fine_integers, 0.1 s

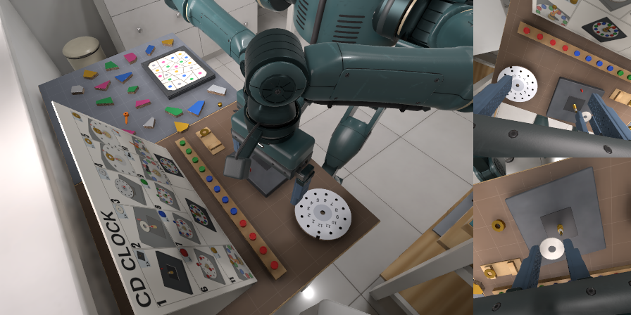R 419 55 850, 0 -1 -100, 17 98 -1, 33. L 533 175 954, 0 0 -100, 0 -100 0, 110. Base. Camera 719 321 1332, -38 -45 -81, -71 70 -6
41910,5501,85036,-2731,-31286,153,3306,53287,17534,95425,31416,15,-4,11000,0,0,0

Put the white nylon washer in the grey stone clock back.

41184,7339,84678,-2742,-31293,95,2824,53290,17519,95425,31413,14,0,11000,-2,0,1
